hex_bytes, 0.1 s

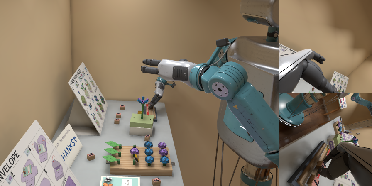R 97 651 1696, -50 87 0, 0 0 -100, 6, tips 15 32 124, 15 61 125, 7 45 63. L 85 207 862, -10 13 99, 99 -1 10, 96, tips 15 12 123, 21 -106 124, 4 -106 125. Base. Camera 705, 1 32 95, 100 -4 0

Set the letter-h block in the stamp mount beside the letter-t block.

8067F580680A8257FBFFF800800800800800800800800800800800800800800800000800800800800800800800800800800800800
